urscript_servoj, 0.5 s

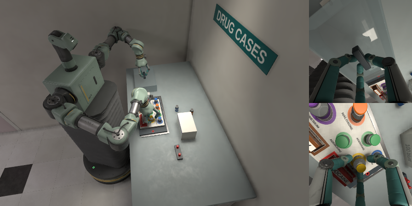R joints 80 15 -86 110 -147 110 -85, 463 18 56, 22 9 -97, 78 -61 12, 42, tips 0 -31 147, 24 13 146, -25 14 146. L joints 79 97 -81 137 -120 96 34, 289 410 90, 11 -8 -99, 92 39 7, 20, tips 0 20 147, 13 -10 146, -14 -10 146. Torso joints 354. Base. Camera 689 -615 947, -20 64 -74, 97 25 -4
servoj([1.3987, 0.2651, -1.4951, 1.9125, -2.5674, 1.9174, -1.4826]) # right
rq_move(179) # right
set_thumb([0.000, -0.031, 0.147]) # right
set_index([0.024, 0.013, 0.146]) # right
set_middle([-0.025, 0.014, 0.146]) # right
servoj([1.3802, 1.6924, -1.4052, 2.3866, -2.0886, 1.6731, 0.5851]) # left
rq_move(219) # left
set_thumb([0.000, 0.020, 0.147]) # left
set_index([0.013, -0.010, 0.146]) # left
set_middle([-0.014, -0.010, 0.146]) # left
set_torso([0.354])
set_base([0.000, 0.000, 0.0000])

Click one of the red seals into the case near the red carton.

servoj([1.4862, 0.3216, -1.3681, 1.8896, -2.4795, 2.0021, -1.3975]) # right
rq_move(168) # right
set_thumb([0.000, -0.033, 0.146]) # right
set_index([0.027, 0.016, 0.146]) # right
set_middle([-0.028, 0.016, 0.146]) # right
servoj([1.3917, 1.6904, -1.3850, 2.3878, -2.0810, 1.7040, 0.5751]) # left
rq_move(254) # left
set_thumb([0.000, 0.002, 0.138]) # left
set_index([0.002, 0.004, 0.138]) # left
set_middle([-0.004, 0.003, 0.139]) # left
set_torso([0.353])
set_base([0.000, 0.000, -0.0004])
